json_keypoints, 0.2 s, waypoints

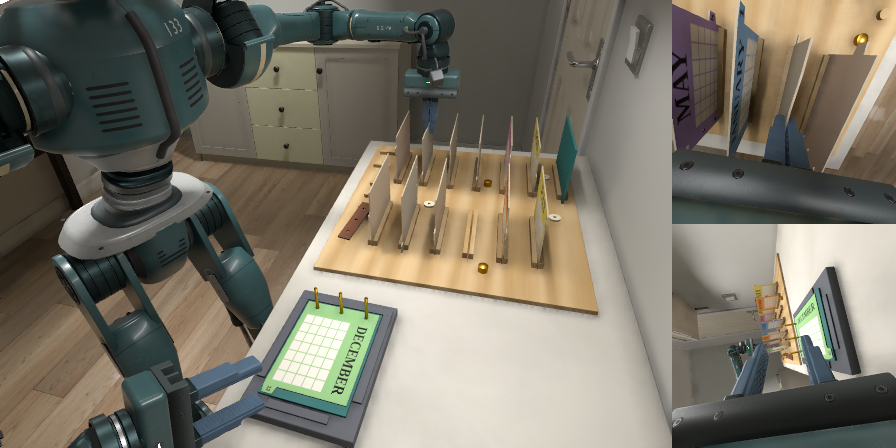R 479 -176 100, 20 96 -22, 9 -24 -97, 40. L 303 526 114, 1 0 -100, -93 -36 -1, 1. Base. Camera 768 -346 521, -54 62 -56, 78 63 -6
{"right": {"points": [454.5, -290.4, 125.8, 475.8, -168.6, 129.1, 481.4, -182.9, 70.7]}, "left": {"points": [302.6, 526.4, 234.1, 293.5, 522.3, 114.1, 313.4, 530.1, 114.2]}, "base": [0.0, 0.0, 0.000]}

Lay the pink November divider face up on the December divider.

{"right": {"points": [444.4, -262.0, 150.5, 458.9, -139.6, 160.8, 474.8, -151.5, 103.8]}, "left": {"points": [307.4, 516.1, 288.6, 298.6, 512.3, 168.5, 317.5, 519.8, 168.6]}, "base": [0.2, -0.3, 0.000]}
